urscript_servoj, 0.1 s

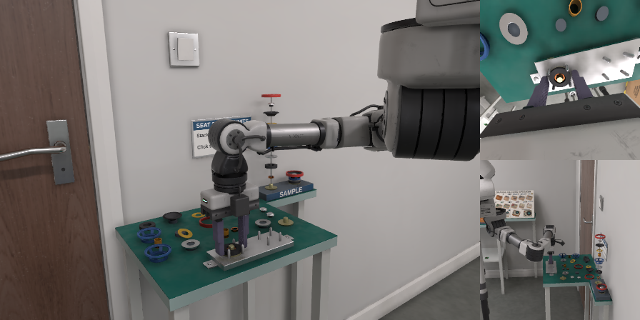R joints 66 80 -96 133 -101 93 -99, 584 13 31, 0 0 -100, -22 -98 0, 45. Torso joints 631. Base. Camera 121 467 354, 67 -70 -22, -73 -69 -2
servoj([1.1460, 1.3931, -1.6758, 2.3293, -1.7707, 1.6183, -1.7308])
rq_move(151)
set_torso([0.631])
set_base([0.000, 0.000, 0.0000])

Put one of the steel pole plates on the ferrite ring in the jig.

servoj([1.1330, 1.3988, -1.6279, 2.3242, -1.7350, 1.6477, -1.7291])
set_torso([0.632])
set_base([0.000, 0.000, 0.0001])
